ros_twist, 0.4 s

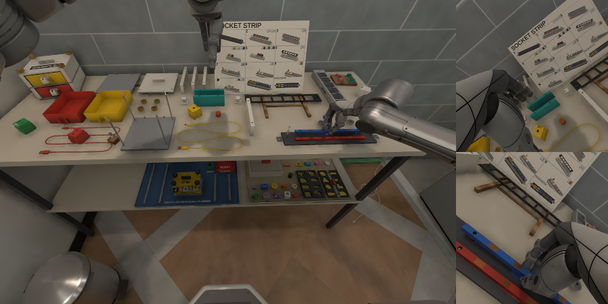R 659 -397 886, 1 2 -100, 100 9 1, 6, tips 17 39 135, 26 62 135, 7 60 136, -11 47 60. L 695 15 1138, 0 0 -100, -100 0 0, 104, tips 9 10 133, 25 -112 135, 7 -113 135, -11 -113 131. Base. Camera 134 -5 1368, 66 -2 -75, -3 -100 0

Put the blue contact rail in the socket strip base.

right_twist: {linear: {x: 0.003, y: 0.000, z: 0.000}, angular: {x: -0.07, y: 0.04, z: -0.07}}
right_gripper: {position: 0.000}
right_thumb: {thumb_x: 0.000, thumb_y: 0.000, thumb_z: 0.000}
right_index: {index_x: 0.000, index_y: 0.000, index_z: 0.000}
right_middle: {middle_x: -0.001, middle_y: -0.003, middle_z: -0.002}
right_ring: {ring_x: 0.000, ring_y: 0.000, ring_z: 0.000}
left_twist: {linear: {x: 0.000, y: 0.000, z: 0.000}, angular: {x: 0.00, y: 0.00, z: 0.00}}
left_gripper: {position: 0.104}
left_thumb: {thumb_x: 0.000, thumb_y: 0.000, thumb_z: 0.000}
left_index: {index_x: 0.000, index_y: 0.000, index_z: 0.000}
left_middle: {middle_x: 0.000, middle_y: 0.000, middle_z: 0.000}
left_ring: {ring_x: 0.000, ring_y: 0.000, ring_z: 0.000}
cmd_vel: {linear: {x: 0.000, y: 0.000}, angular: {z: 0.000}}
